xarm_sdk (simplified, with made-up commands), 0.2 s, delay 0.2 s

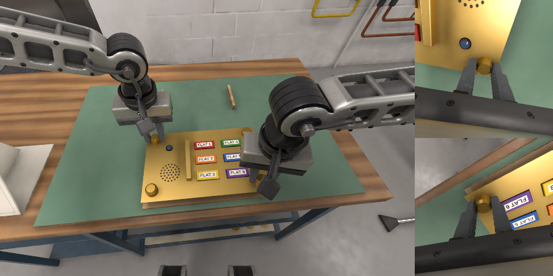R 295 -115 64, 0 0 -100, 17 99 0, 24. L 406 132 66, 0 0 -100, -11 99 0, 24. Base. Head 0 53. Camera 114 0 450, 60 0 -80, 0 -100 0
right.set_servo_cartesian([295.5, -114.7, 64.4, 179.9, 0.0, 170.2])
right.set_gripper_position(186)
left.set_servo_cartesian([405.7, 131.6, 65.6, -180.0, 0.0, -174.0])
left.set_gripper_position(187)
base.move(0.0, 0.0, 0.0)
head.move(0.1, 53.3)

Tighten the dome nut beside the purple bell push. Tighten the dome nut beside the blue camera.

right.set_servo_cartesian([295.4, -114.8, 64.3, 179.9, -0.1, 115.5])
right.set_gripper_position(156)
left.set_servo_cartesian([404.7, 131.4, 66.6, -180.1, 0.0, -228.7])
left.set_gripper_position(163)
base.move(0.0, 0.1, 0.0)
